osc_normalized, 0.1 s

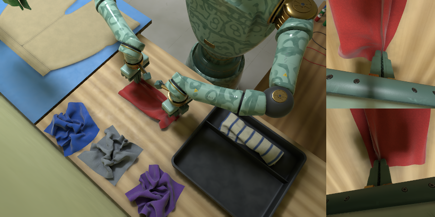R 503 -119 18, 0 2 -100, 100 -1 0, 2. L 515 98 18, 0 1 -100, -98 18 0, 2. Base. Camera 856 304 933, -32 -26 -91, -65 76 1

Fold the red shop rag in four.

[0.004, 0.001, -0.010, 0.000, 0.000, 0.000, 1.00, -0.003, 0.000, -0.004, 0.000, 0.000, 0.000, 1.00, 0.000, 0.000, 0.000]
